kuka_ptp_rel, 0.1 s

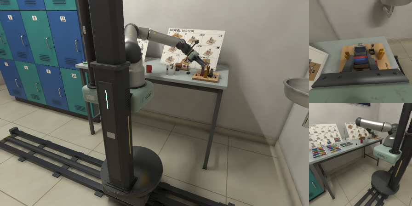R joints -34 77 -78 103 38 30 -128, 544 -313 847, 0 -82 -58, -100 0 0, 40. Torso joints 428. Base. Camera -733 -447 1141, 83 33 -44, 38 -92 2

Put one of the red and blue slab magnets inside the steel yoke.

PTP_REL {A1 0.12, A2 0.22, A3 0.29, A4 -0.06, A5 0.06, A6 -0.20, A7 0.21}
GRIP(29.3)
